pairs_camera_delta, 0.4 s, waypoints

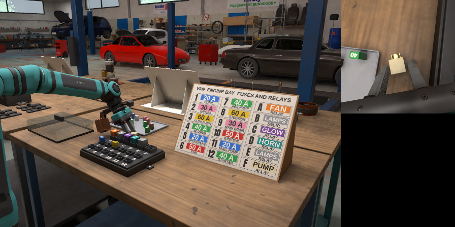R -182 97 1307, 45 89 11, -31 27 -91, 40. Base. Camera 483, -1 -96 -28

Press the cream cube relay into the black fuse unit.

position x=+0 y=+1 z=+0 rotation rx=+0.1 ry=+0.1 rz=-0.4 grip=-40 | base forward=+0 left=+0 turn_left=+0.0
